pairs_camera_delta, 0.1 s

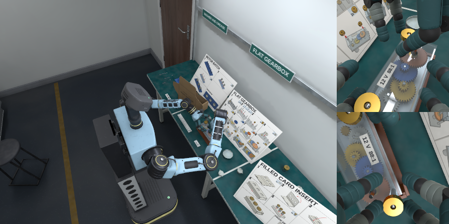R 322 133 1389, 4 53 85, 100 -8 0, 20, tips 19 -19 131, 19 18 130, -19 20 131, -19 -19 131. L 275 100 1433, 68 73 4, -63 61 -48, 75, tips 19 45 131, 19 -46 131, -19 -40 132, -19 40 132. Base. Camera 1259, -4 -64 -76

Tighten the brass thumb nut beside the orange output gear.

R: position x=-10 y=+2 z=-3 rotation rx=-1.5 ry=-21.6 rz=-25.5 grip=+5 thumb thumb_x=+0 thumb_y=-2 thumb_z=+0 index index_x=+0 index_y=+3 index_z=+1 middle middle_x=+0 middle_y=+1 middle_z=+0 ring ring_x=+0 ring_y=-3 ring_z=+0 | L: position x=-1 y=+0 z=+0 rotation rx=+0.0 ry=-0.5 rz=-0.5 grip=-1 thumb thumb_x=+0 thumb_y=+0 thumb_z=+0 index index_x=+0 index_y=+0 index_z=+0 middle middle_x=+0 middle_y=+14 middle_z=-1 ring ring_x=+0 ring_y=-15 ring_z=-1 | base forward=+0 left=+0 turn_left=+0.0
